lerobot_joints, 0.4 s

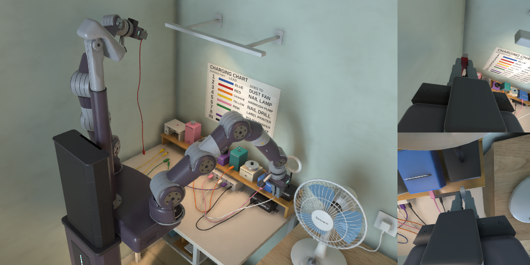R joints 23 50 -14 101 12 29 -33, 534 -369 120, 26 0 -97, 0 -100 -1, 11. L joints 29 -17 -8 88 12 53 -19, 379 316 675, 87 28 -42, 25 -96 -11, 15. Torso joints 660. Base. Camera -642 -956 1154, 64 57 -51, 69 -73 4
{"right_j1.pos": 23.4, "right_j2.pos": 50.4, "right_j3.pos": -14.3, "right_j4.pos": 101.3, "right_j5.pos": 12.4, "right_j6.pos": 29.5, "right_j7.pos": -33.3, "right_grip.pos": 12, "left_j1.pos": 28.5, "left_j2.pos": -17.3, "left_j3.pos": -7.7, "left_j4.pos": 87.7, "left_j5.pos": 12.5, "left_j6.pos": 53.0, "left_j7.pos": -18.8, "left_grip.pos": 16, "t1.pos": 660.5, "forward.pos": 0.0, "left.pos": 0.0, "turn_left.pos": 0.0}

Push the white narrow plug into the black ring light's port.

{"right_j1.pos": 24.0, "right_j2.pos": 53.6, "right_j3.pos": -13.7, "right_j4.pos": 98.4, "right_j5.pos": 11.8, "right_j6.pos": 28.7, "right_j7.pos": -33.5, "right_grip.pos": 0, "left_j1.pos": 28.5, "left_j2.pos": -17.3, "left_j3.pos": -7.7, "left_j4.pos": 87.7, "left_j5.pos": 12.3, "left_j6.pos": 53.0, "left_j7.pos": -18.7, "left_grip.pos": 0, "t1.pos": 660.5, "forward.pos": 0.2, "left.pos": 0.0, "turn_left.pos": 0.0}
